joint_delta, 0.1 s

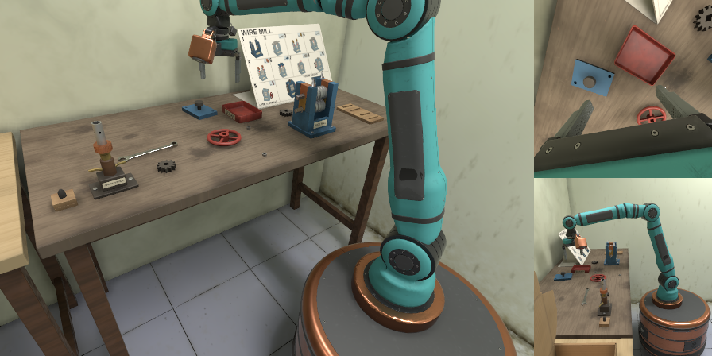R joints -40 14 85 0 82 -118, 622 478 945, -1 0 -100, -37 -93 0, 110. Base. Camera -460 533 1257, 81 -18 -55, -18 -98 4

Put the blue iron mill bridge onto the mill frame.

R486551455496492260500 B500500500
